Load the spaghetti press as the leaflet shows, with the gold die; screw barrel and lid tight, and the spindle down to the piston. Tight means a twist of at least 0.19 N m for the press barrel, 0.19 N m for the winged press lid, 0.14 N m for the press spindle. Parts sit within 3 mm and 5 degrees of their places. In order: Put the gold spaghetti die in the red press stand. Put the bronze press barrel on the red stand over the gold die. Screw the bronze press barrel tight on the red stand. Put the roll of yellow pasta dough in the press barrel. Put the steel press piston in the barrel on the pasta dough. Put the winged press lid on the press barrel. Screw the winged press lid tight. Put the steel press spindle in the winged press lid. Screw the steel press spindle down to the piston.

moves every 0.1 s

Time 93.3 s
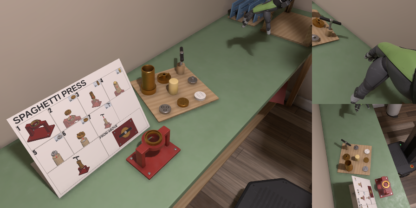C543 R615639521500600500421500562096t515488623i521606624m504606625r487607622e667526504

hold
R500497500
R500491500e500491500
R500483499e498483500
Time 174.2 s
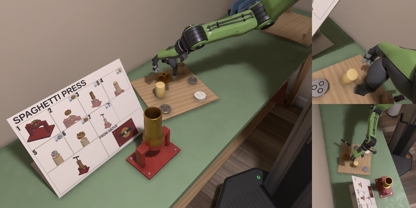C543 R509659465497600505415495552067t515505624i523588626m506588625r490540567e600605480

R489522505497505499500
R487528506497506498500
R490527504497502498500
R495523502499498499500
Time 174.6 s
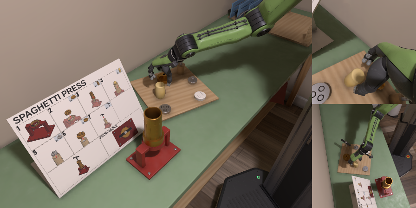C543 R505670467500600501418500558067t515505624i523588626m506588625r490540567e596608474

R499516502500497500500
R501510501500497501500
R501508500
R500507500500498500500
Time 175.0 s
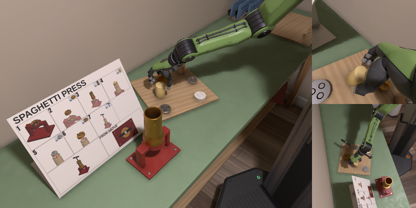C543 R504676467500600500416500554067t515505624i523588626m506588625r490540567e596609472

R500504500
R500501500
hold
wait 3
R499500500
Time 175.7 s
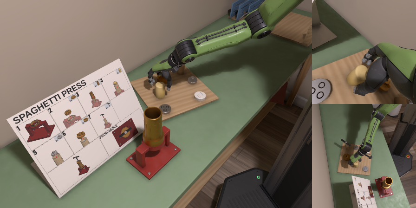C543 R504677467500600500415500553067t515505624i523588626m506588625r490540567e595609472

hold
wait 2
Rt500505500i500496500m500495500
hold
Rt500505500i500496500m500495500
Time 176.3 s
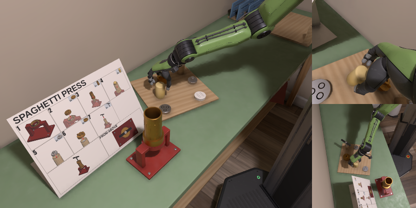C543 R504677468500600500415500553061t515509624i523585626m506585625r490540567e595609471

Rt500504500i500496500m500495500
Rt500504500i500496500m500495500
Rt500504500i500495500m500495500
Rt500504500i500495500m500495500
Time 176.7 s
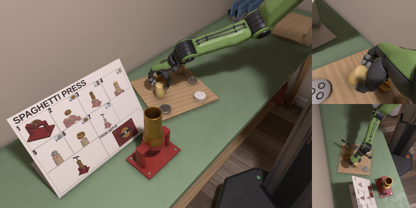C543 R504677468500600500415500553051t515513624i523580626m506579625r490540567e595609471

Rt500504500i500495500m500495500
Rt500504500i500495500m500495500
Rt500504500i500495500m500495500
Rt500504500i500494500m500495500
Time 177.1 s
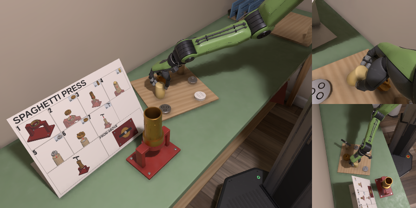C543 R504677468500600500415500553040t515518624i523574626m506573625r490540567e595609471

Rt500504500i500494500m500495500
Rt500499500i500494500m500495500
Rt500503499i500498499m500499499r500500499
Rt500509499i500497499m500498499r500500498
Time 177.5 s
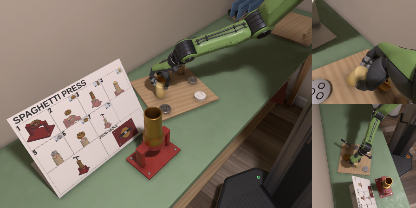C543 R504677468500600500415500553037t515517625i524569626m506569625r490540566e595609471

Rt501515498i500497499m500498499r500500497
R500496500500501500500i499495499m500496499r500500497
R500490500500503500500t501513498i499493499m500494499r500500497
R499481496500503500500m500493498r500500497
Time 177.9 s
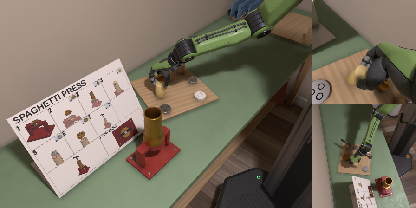C543 R504675468500600500416500555035t515520625i524571626m506570625r490540563e595609472

R498473489501503500500r500500497
R495466476501499499500m500494498r500500497
R490463462500493499500
R488463452500489499500r500501497
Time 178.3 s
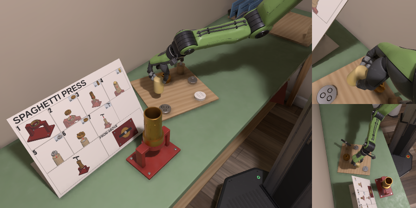C543 R502662458501600501415500553035t515520625i524570626m506569625r490540559e593609470

R488463448500486498500
R489464448500485498500
R490463448499484499500r500501499
R491463448499484500500
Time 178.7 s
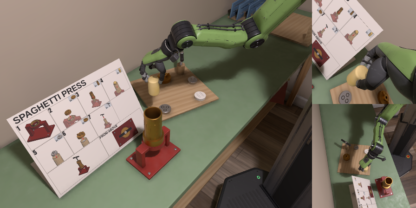C543 R497646436502600501406502533035t515520625i524570626m506569625r490542557e586612458

R493462449499484500500
R494462450499483500500r500501499
R495462450499483501500
R496464454499484501500
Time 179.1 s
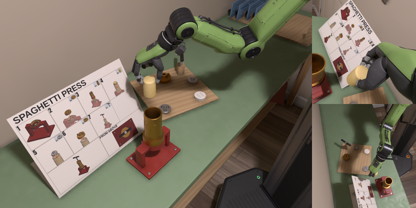C543 R494629415501600501400501508035t515520625i524570626m506569625r490543556e577612442

R497469461499486501500
R498476470500489501500
R499484479500492500500
R500491487500496500500
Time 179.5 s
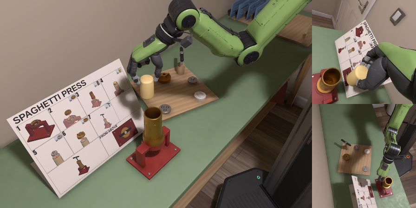C543 R493618402500600501400500491035t515520625i524570626m506569625r490543556e572610430

hold
R501499498499500500500
hold
R501499500500500500500
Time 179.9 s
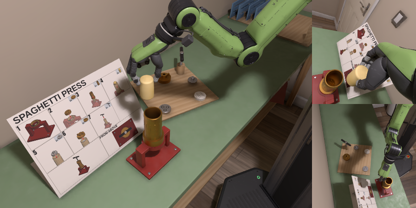C543 R493618400500600500401500490035t515520625i524570626m506569625r490543556e572610429

R502500496500498500500
R504501490500495500500
R507502481500492500500
R509503473500489500500
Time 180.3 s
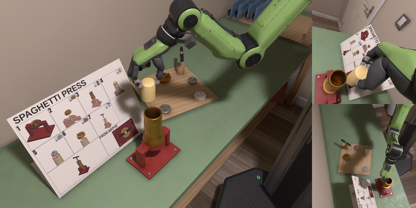C543 R494618396500600500401500483035t515520625i524570626m506569625r490543556e573611426

R509509474500489500500
R507516483500493500500t502512498
R503521492499497500500
R501521497499499500500
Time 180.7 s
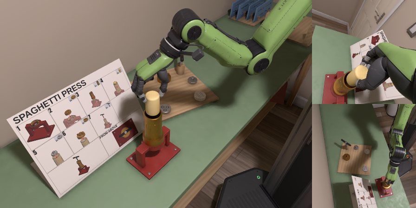C543 R497624388500600500404500472035t516520625i524570626m506569625r490543556e577613421

R501521499
R500521499
R500520500
R500517500
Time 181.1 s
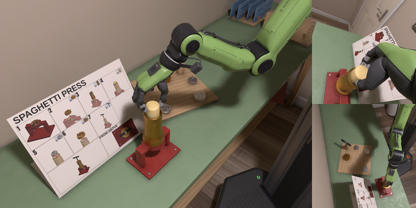C543 R497634388501600499404500472035t516520625i524570626m506569625r490543556e581614422

R501511500
R501505500
hold
hold
Rt500510499i499494499m500496499
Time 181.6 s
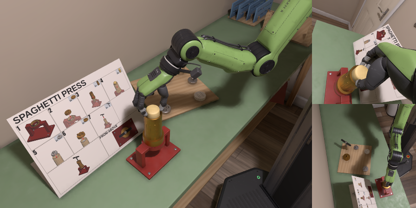C543 R497637388501600499404500472035t516520625i524570626m506569625r490543556e582615423

Rt500503500i500498500m500499500
Rt500499500i500501500m500501500
Rt500498500i500502500m500502500
Rt500497500i500504500m500503500
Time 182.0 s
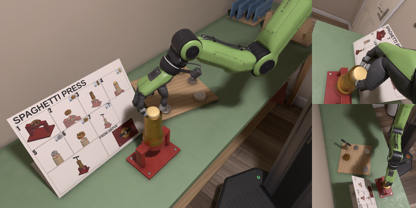C543 R497637388500600499404500472039t516518625i524572626m506571626r490543556e582615423

R500500500t500496500i500504500m500504500
Rt500493500i500509500m500510500r500498504
Rt500496499i500507499r500499505
Rt499498499r500499505
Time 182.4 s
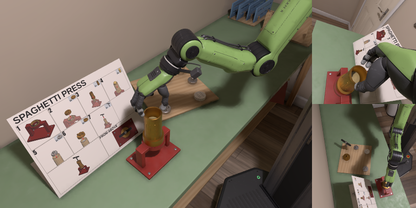C543 R497637388500600499404500472053t516512624i524581626m506580626r490542560e582615423

Rr500499506
R500499500r500499505
R500495500501499500500r500499504
R500489500
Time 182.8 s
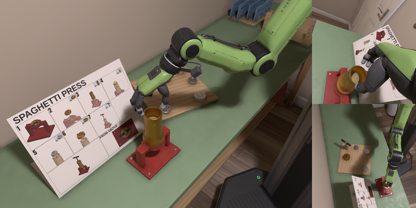C543 R497635388500600500404500471054t515512624i524581625m506581626r490540565e582615423

R501484499
R501481499
R501482499
R501485499
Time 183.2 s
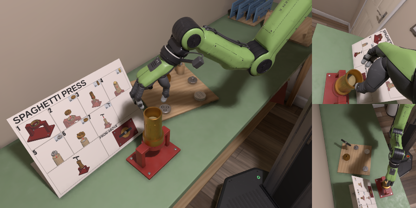C543 R497628388500600500404500471054t515512624i524581625m506581626r490540566e580614422

R501492500
R500497500
hold
hold
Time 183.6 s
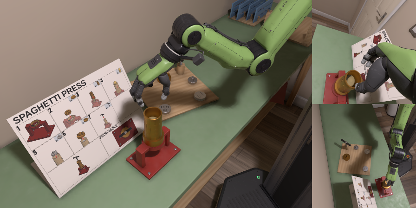C543 R497626388500600500404500471054t515512624i524581625m506581626r490540566e579613421

R503505510499504500500t500505500i500496500m500495499
R507510522499510499500i500495500
R513516536498516498500t500505500i500495500m500495500
R517520546498520497500t500504500i500495500m500496500
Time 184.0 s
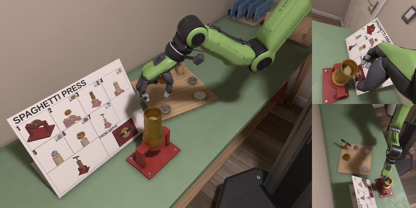C543 R501632399502600498401502488044t515517624i524576625m506576625r490540566e583615429

R519523550499522497500t500504500
R519523551499522497500i500499500m500499500
R520522550500522497500i500499500m500499500
R521521548500522497500t500502500i500499500m500499500
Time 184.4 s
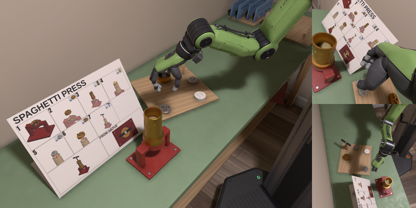C543 R510642421506600495403507521039t515520624i524574625m506574625r490540566e593617448

R521520547500522497500t500506499i499496499m500496499r500500498
R522520547501522498500t500501500i500499500m500499500r499500500
R522520546501522498500t500498500i500501500m500501500r500500501
R523520545502522498500t500497501m500502501
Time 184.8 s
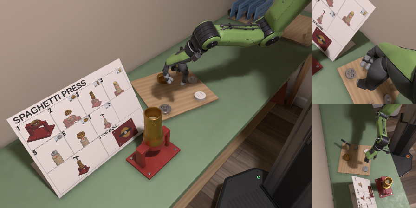C543 R520651440507600493415509552036t515521624i524573625m506573625r490540566e601613466

R523519544502522498500
R524519543502523498500
R525518543503523499500
R525517542503523500500
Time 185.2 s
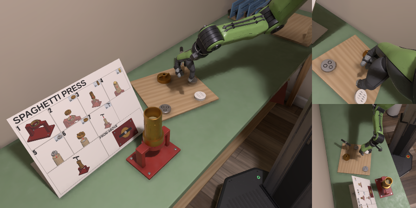C543 R531659459506600494438508578038t515520625i524573625m506574625r490540566e608607478

R526517542504524501500
R527517541504524501500
R527516540505523502500
R526515537505522503500
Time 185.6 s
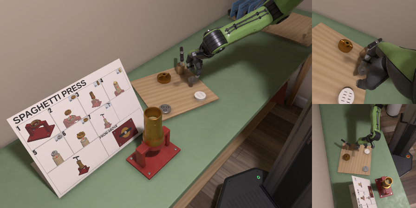C543 R543666477502600499469502595038t515521625i524573625m506574625r490540566e614602486

R520511529504517503500
R514507519503511502500
R506503509502505501500
hold
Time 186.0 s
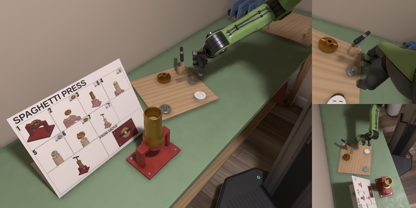C543 R548669484500600502483498598038t515521625i524573625m506574625r490540566e616599489

R500499500
hold
R500501501
R497507506500499500500
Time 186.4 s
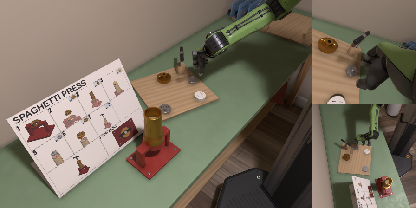C543 R548670484500600502482498598038t515521625i524573625m506574625r490540566e616599489

R494514513
R492523520
R491528523
R494524516499504500500
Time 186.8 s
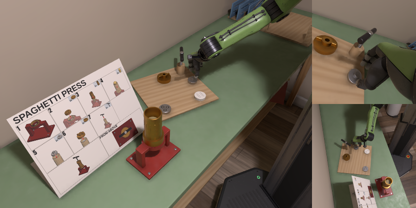C543 R544680493500600502483498598038t515521625i524573625m506574625r490540566e614601487

R498516506499509501500
R500510501500509501500
R500507500500506500500
R500507500500504500500
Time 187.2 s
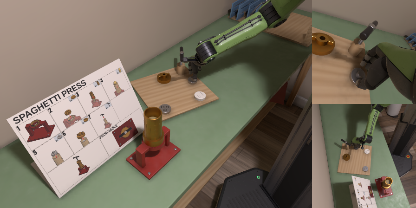C543 R544685493500600500494500600038t515521625i524573625m506574625r490540566e611604483

R500506500499503500500
R500504500
hold
hold
hold
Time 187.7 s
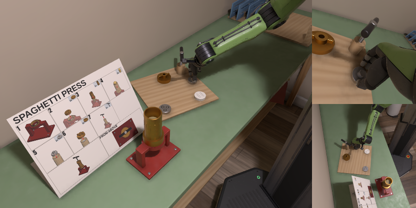C543 R544686493500600500496500600038t515521625i524573625m506574625r490540566e611605482

Rt500506500i500496501m500495500
hold
Rt500506500i500496500m500495500
Rt500505500i500493500m500495500
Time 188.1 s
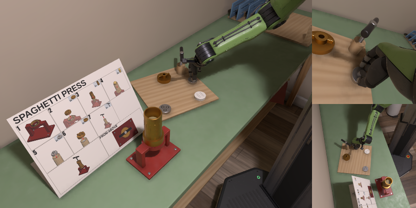C543 R544686493500600500496500600027t515527625i524569626m506568625r490540566e611605482

Rt500504500m500495500
Rt500504500i500494500m500495500
Rt500504500i500493500m500495500
Rt500505500i500494500m500495500
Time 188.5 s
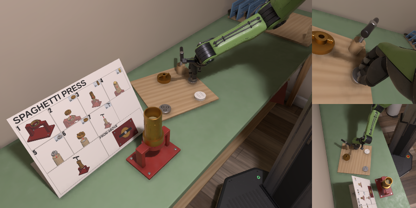C543 R544686493500600500496500600015t515531625i524561626m506562626r490540566e611605482

Rt499500500i500494500m500494500
Rm500494500
Rt500499499i500498499m500494499
Rm500494499
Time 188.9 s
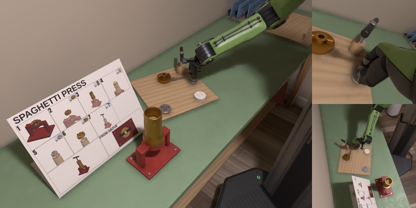C543 R544686493500600500496500600012t515529625i524558626m506556626r490540566e611605482

Rt501507499i499496499m500499499r500500499
Rt501512498i499494499m500499499r500500498
Rt501512497m500499498r500500497
Ri499494498m500497498r500500497
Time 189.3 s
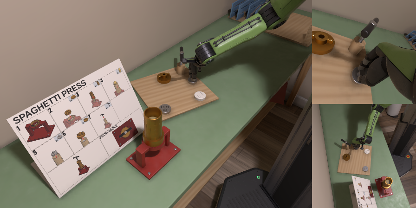C543 R544686493500600500496500600010t515531625i524557626m506556625r490540564e611605482

R500497500501499500500t501510497m500496498r500500497
R500491500501496500500i498493498r500500497
R500485497501491500500r500500497
R500481491500486499500r500500497
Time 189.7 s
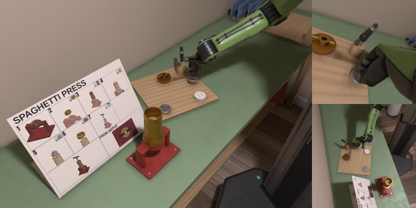C543 R544682493500600501486499599010t515532624i524557626m507556625r490540560e612603484

R497478478499481498500t501511497i498492497r500501497
R491476461497478497500t501512497i498491497r500501497
R482476450496477497500m499495498
R474476449496477497500r500501498
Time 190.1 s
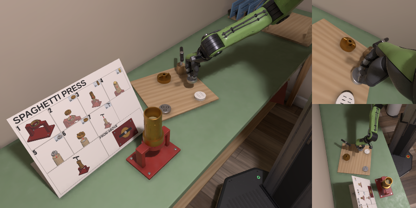C543 R539671476505600497455505589009t514532625i524557626m506555625r490541557e614602486

R470476452497477498500t502513496
R469476454497478500500m500496498r500502499
R470476455497478501500
R470475455498478501500
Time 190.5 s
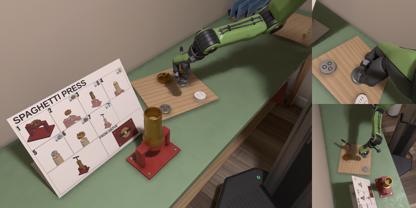C543 R525661457507600495428508569009t514532624i524557626m506555625r490543556e607607478

R471474454499479501500
R472473454499479501500
R473473454499480502500
R473472453499480503500
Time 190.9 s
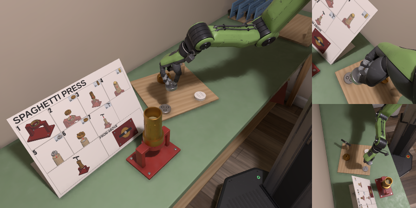C543 R512649437506600496410507543009t514532624i524557626m506555625r490543556e598613465

R474472453499480503500
R474471452500480502500
R475471452501479502500t502512497i498490496m500496499
R476469451501479503500
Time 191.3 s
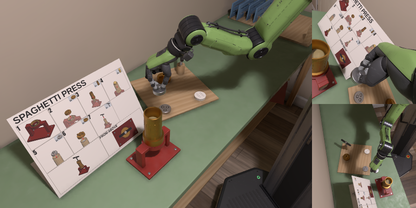C543 R501637417504600498401504513009t514532625i524557626m506555625r490543556e587615447

R479471454501481503500
R483475460501483502500
R487480469501487502500
R492486479500491502500
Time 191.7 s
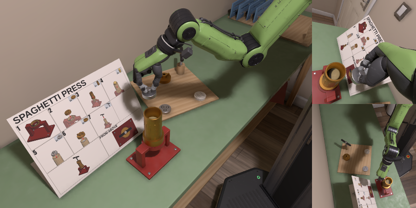C543 R493627401501600500400501490009t514531625i524556626m506555625r490543556e577613432

R496491488500495501500
R499496495
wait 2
R500499499
hold
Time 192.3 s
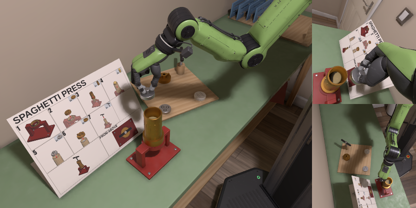C543 R493626399500600500401500488009t514531625i524556626m506555625r490543556e575612429

R502499496500498501500
R504500490500495500500
R507502482500493500500
R509504474499490500500
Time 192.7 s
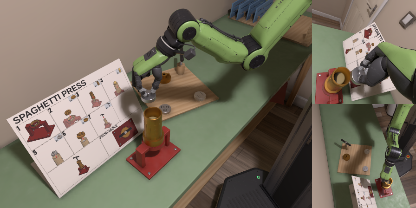C543 R494626396500600500401500483009t514531625i524556626m506555625r490543556e577613426

R509509476500490500500
R506514485500494500500
R503516493
R502514498500499500500
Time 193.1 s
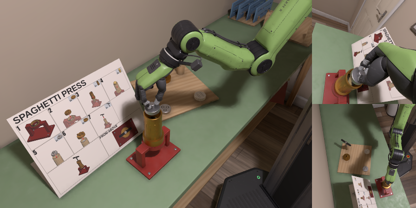C543 R496631388500600500404500472009t514531625i524556626m506555625r490543556e580614422

R501512500
R501512500
R500512499m500498499
R499513501500500500500
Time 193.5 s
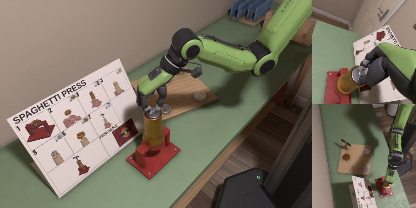C543 R497637388500600500404500471009t515531625i524556626m506554625r490543556e582615423

R499507501
R500502500
hold
hold
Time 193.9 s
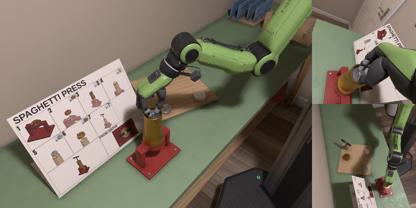C543 R497639388500600500404500471009t514531625i524556626m506555625r490543556e583615423

R500499500
R500500500t501507498i499495498m500499499
Rt501500500i500499500m500500501
Rt500498500i500502500m500502500
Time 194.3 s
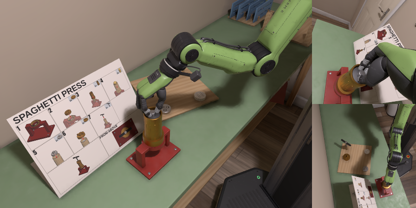C543 R497639388500600500404500471010t514530625i524557626m506555625r490543556e583615423

Rt500497500i500503500m500503500
R500500500t500496500i500504500m500505500
Rt500493500i500510500m500512500r500499502
Rt500497499m500514500r500499505
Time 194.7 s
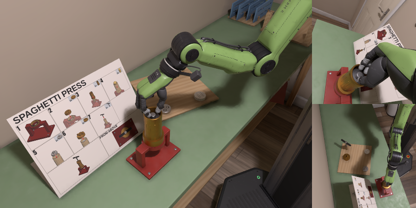C543 R497639388500600500404500471016t515528625i524560626m506558624r490543556e583615423

Ri500509500m500514501r500499505
Rt501496500i500509500m500513502r500499505
Rt501495501m500512503r500499505
R497498500i500508501m500512503r500499504
